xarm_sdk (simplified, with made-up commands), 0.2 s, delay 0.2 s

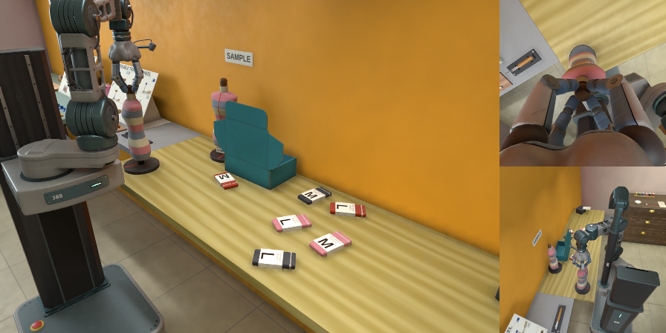R -58 339 322, 0 0 -100, 34 -94 0, 26, tips 0 -22 158, 22 0 157, 0 23 158, -23 0 158. Base. Camera 1216 -171 634, -69 58 -44, 65 76 -1
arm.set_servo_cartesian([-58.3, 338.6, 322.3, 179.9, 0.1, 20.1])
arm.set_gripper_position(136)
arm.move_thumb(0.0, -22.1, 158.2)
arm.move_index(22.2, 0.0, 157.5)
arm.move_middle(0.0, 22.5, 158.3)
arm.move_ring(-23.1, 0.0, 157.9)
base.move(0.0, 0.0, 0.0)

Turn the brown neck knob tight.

arm.set_servo_cartesian([-58.1, 337.9, 321.6, 179.8, 0.1, 17.6])
arm.set_gripper_position(40)
arm.move_thumb(0.0, 1.2, 143.3)
arm.move_index(-12.3, 0.0, 134.1)
arm.move_middle(0.0, -13.8, 132.9)
arm.move_ring(13.2, 0.0, 133.4)
